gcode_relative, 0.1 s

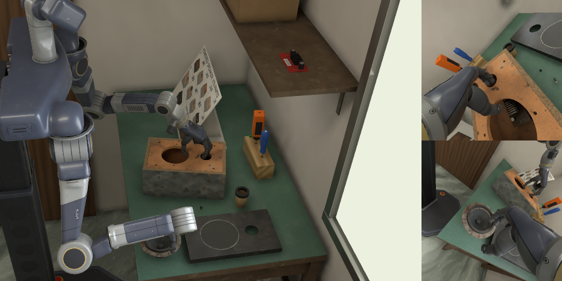R 347 -241 122, 0 0 -100, 0 100 0, 59, tips 15 9 125, 24 84 126, 6 84 126, -10 40 66, -21 39 60. L 501 143 139, -1 0 -100, -97 24 1, 57, tips 15 -8 125, 24 -80 125, 6 -81 125, -10 -40 66, -21 -39 59. Base. Camera 156 -1340 1415, 20 76 -62, 97 -22 6

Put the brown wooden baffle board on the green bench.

T1 G91 G1 X0.0 Y0.0 Z0.0 A0.0 B0.0 C0.0 S59.0
T2 G91 G1 X0.2 Y0.1 Z-2.6 A0.0 B0.0 C0.0 S50.1
T2 M100 (index) 0.0 1.8 0.0
T2 M100 (middle) 0.0 1.7 0.0
